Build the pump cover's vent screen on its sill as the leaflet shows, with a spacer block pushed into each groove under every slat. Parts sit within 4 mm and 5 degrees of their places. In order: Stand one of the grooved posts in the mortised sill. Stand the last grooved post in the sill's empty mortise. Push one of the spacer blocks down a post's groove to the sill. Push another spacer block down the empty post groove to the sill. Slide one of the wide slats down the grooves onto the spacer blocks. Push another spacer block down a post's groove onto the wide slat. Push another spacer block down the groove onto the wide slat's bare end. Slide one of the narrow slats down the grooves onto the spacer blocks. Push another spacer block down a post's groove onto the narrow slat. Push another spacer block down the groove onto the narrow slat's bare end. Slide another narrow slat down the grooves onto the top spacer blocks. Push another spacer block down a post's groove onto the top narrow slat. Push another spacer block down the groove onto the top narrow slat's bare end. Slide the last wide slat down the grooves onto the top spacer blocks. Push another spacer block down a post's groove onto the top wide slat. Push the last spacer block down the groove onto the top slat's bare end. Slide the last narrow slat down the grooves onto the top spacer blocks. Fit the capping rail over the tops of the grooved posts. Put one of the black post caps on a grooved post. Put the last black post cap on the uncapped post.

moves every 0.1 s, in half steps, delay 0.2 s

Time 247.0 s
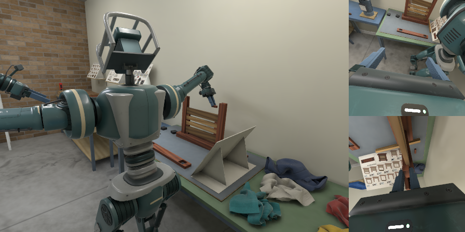C515 R576568584539583459573499568015e545511533 L353543464565551556565501424110e343543369

hold
hold
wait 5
R508510496500510500500
R513520492500520500500
R516528490500524500500
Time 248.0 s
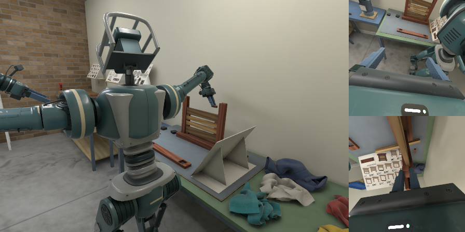C515 R576568584539583459573499568015e546511533 L353544464565551556565501424110e343543369

R515528492500524500500
R513526492500524500500
R513524492498520499500
R514522490498512499500
R512518487
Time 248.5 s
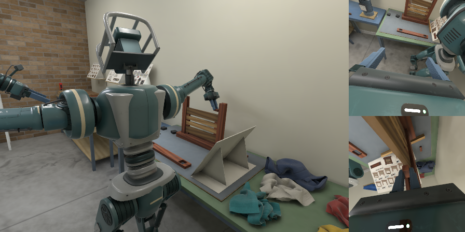C515 R580575582529583452587499550015e547516536 L353544464565551556565501424110e343543369

R509510490
R509502499
R508502502500496500500
R506504502500490500500
R501502496500478500500
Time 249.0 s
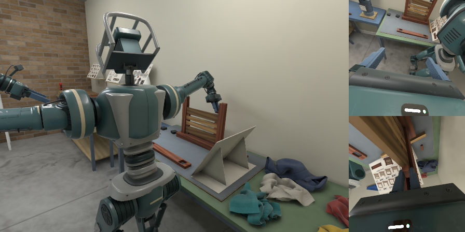C515 R583578580527582450588499547015e547519536 L353544464565551556565501424110e343543369

R499500489500470500500
R498502485500470500500
R500504485500476500500
R500504492
hold
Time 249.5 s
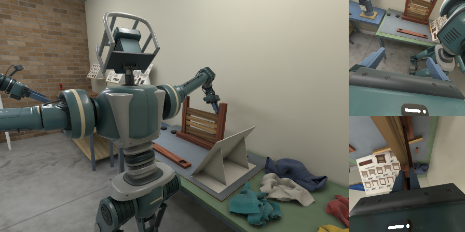C515 R583579578538582457576499566015e548513532 L353544464565551556565501424110e343543369

R500500500500500500500
hold
R501500498
R500504500
R500508500500500500515
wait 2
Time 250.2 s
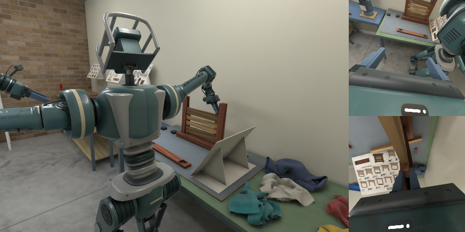C515 R583580577539582459573499568015e549511530 L353544464565551556565501424110e343543369

hold
R497496503
R491480510
R482460517
R476436516501500503500
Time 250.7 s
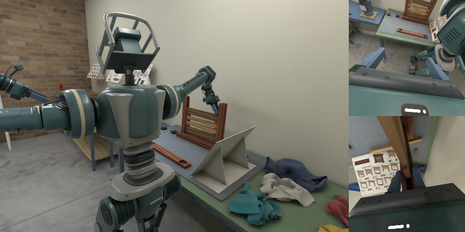C515 R583580577539582459573499568030e549511530 L353544464565551556565501424110e343543369

R472418508505500506500
R473408498510504509500
R475406492515506513518e501468463
R483406486517508518500
R497410482521508521500
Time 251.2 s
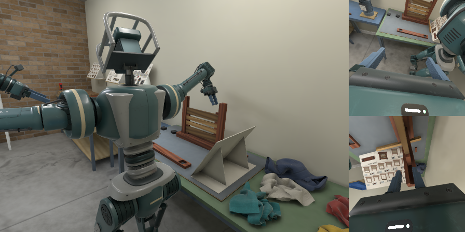C515 R577562580536585462574499567030e546505528 L353544464565551556565501424110e343543369

R526432477523510520500
R555460471523510520500
R568500475523510520500
R568528483522508517500
R553536491517506514500
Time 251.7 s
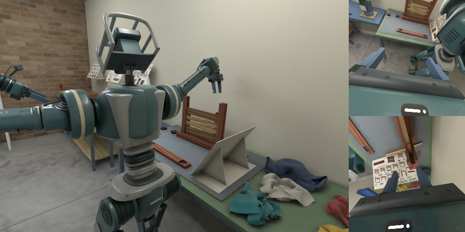C515 R580543574517596478579500561048e550501515 L353544464565551556565501424110e343543369

R533526496512504508500
R515514498507502504500
hold
hold
R500500500
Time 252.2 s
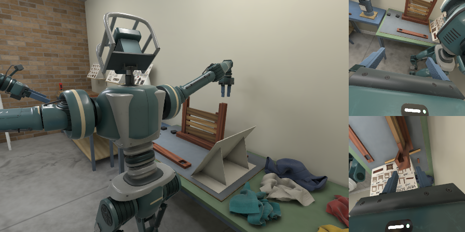C515 R592549571504600492582501557048e557507510 L353544464565551556565501424110e343543369

B499500500
B492500500
B480500499
B466500499
B454500498
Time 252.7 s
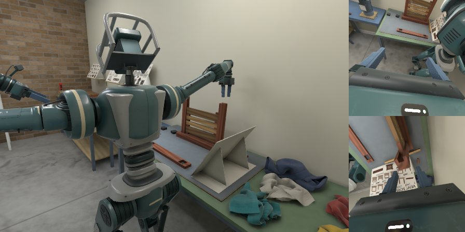C515 R593549571505600491582501557048e557507509 L353544463565551556565501424110e344543368

B445500498
B440500498
B439500499
B442500498
B449500498
